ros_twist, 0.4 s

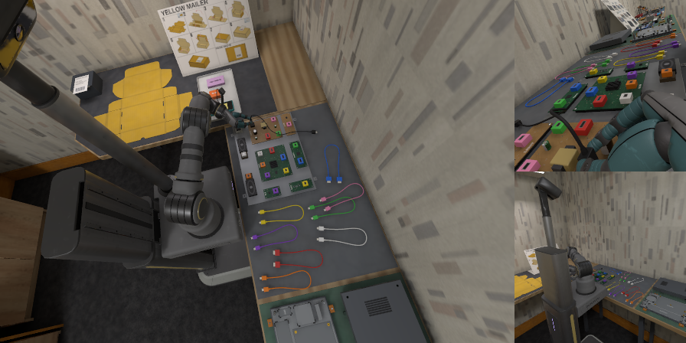R 305 386 56, 89 -1 -46, -2 -100 -1, 4, tips 13 26 104, 13 49 106, 6 37 55. Base. Camera 307 -238 903, -2 41 -91, 97 -22 -12

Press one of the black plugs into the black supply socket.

twist: {linear: {x: 0.005, y: 0.000, z: -0.019}, angular: {x: -0.09, y: -0.09, z: -0.04}}
gripper: {position: 0.000}
thumb: {thumb_x: 0.000, thumb_y: 0.000, thumb_z: 0.000}
index: {index_x: 0.000, index_y: 0.000, index_z: 0.000}
middle: {middle_x: 0.000, middle_y: 0.000, middle_z: 0.000}
cmd_vel: {linear: {x: 0.000, y: 0.000}, angular: {z: 0.000}}
